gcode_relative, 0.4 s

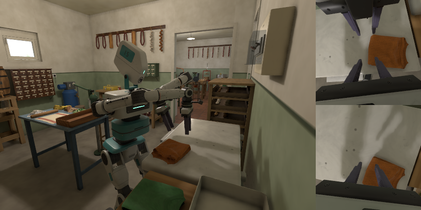R 455 162 974, 4 6 -100, 36 -93 -4, 50. L 336 124 973, 33 17 -93, 36 -93 -4, 50. Base. Camera 994 -649 1388, -69 68 -24, 70 71 -1

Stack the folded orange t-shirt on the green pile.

M100 (base) 0.0 0.0 7.1
